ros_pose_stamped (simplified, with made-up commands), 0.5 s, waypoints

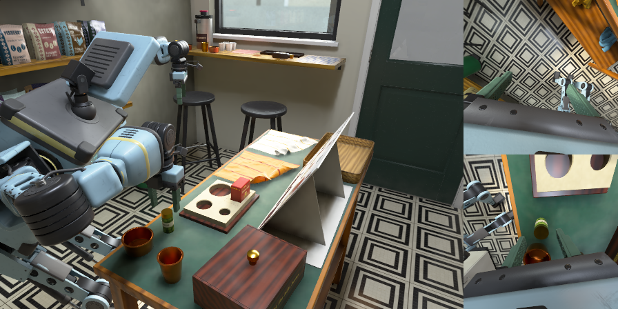R 429 -194 91, 0 0 -100, 94 -34 0, 60. L 391 453 214, 0 0 -100, 0 -100 0, 110. Base. Camera 611 -925 606, 0 90 -44, 100 0 1
right_pose: {position: {x: 0.4291, y: -0.1944, z: 0.0912}, orientation: {x: -0.819, y: -0.573, z: -0.003, w: 0.001}}
right_gripper: {position: 0.0604}
left_pose: {position: {x: 0.3912, y: 0.4527, z: 0.2138}, orientation: {x: 1.000, y: 0.000, z: 0.000, w: 0.000}}
left_gripper: {position: 0.1100}
base: {forward: 0.0000, left: 0.0000, turn_left: 0.000}

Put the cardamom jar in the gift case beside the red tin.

right_pose: {position: {x: 0.4300, y: -0.1946, z: 0.0447}, orientation: {x: -0.819, y: -0.573, z: -0.003, w: 0.001}}
left_pose: {position: {x: 0.3914, y: 0.4526, z: 0.2139}, orientation: {x: 1.000, y: 0.000, z: 0.000, w: 0.000}}
base: {forward: 0.0000, left: 0.0001, turn_left: 0.000}
